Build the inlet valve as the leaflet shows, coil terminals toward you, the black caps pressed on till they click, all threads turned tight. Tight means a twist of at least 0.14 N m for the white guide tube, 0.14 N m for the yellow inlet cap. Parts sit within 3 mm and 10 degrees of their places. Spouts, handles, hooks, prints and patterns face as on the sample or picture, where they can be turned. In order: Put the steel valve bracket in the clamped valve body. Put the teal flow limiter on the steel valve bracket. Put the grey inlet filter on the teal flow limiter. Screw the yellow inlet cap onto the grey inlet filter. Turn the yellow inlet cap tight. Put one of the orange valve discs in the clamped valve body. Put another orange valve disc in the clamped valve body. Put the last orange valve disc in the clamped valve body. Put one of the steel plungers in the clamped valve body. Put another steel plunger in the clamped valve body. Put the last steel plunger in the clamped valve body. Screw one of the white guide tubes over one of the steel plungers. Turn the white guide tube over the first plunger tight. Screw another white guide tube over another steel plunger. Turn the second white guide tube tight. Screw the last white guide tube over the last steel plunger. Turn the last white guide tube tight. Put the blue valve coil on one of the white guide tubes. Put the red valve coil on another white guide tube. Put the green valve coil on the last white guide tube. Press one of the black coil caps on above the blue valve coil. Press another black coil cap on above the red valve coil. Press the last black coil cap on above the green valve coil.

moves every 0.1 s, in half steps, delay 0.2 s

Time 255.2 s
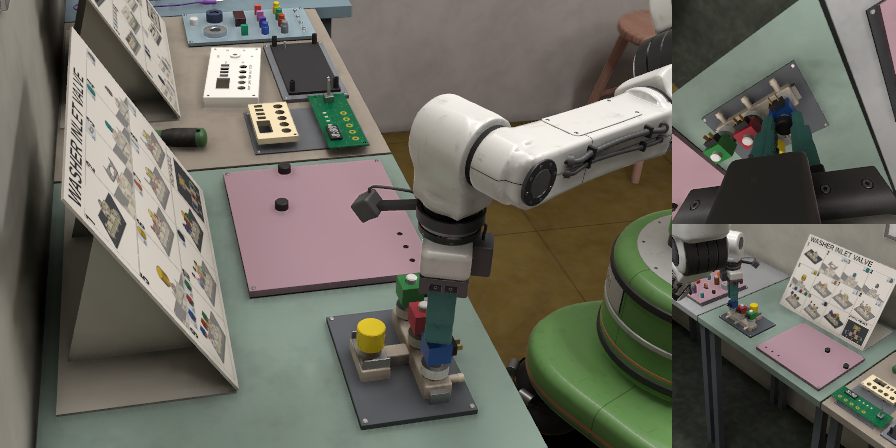C533 R533665454500600500484500401019e603607499

R500508500
R500512500
R500514502
hold
hold
R500506500
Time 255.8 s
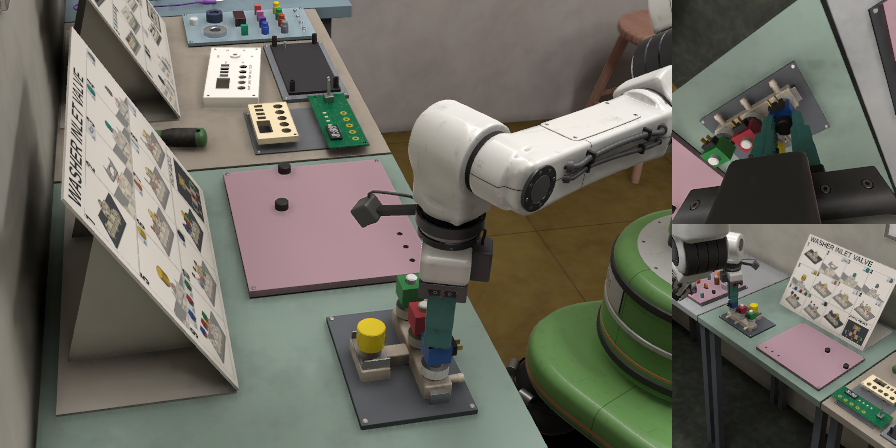C533 R533666454500600500484500401019e603607499

R500500500500500498510
R500500500500500500509
R500500500500500500500
hold
hold
hold
